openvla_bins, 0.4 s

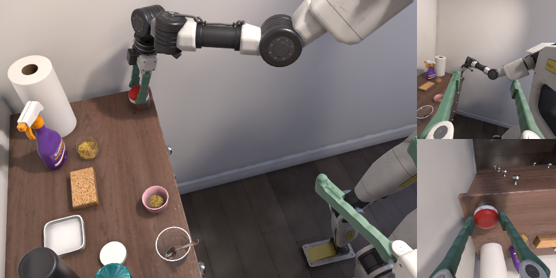R -219 -148 1161, -26 65 71, 37 75 -55, 60. L 215 37 497, -32 -72 62, 93 -35 8, 124. Camera 905, 0 -60 -80

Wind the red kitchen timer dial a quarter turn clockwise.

128 127 127 128 160 172 105 128 128 128 128 128 128 255
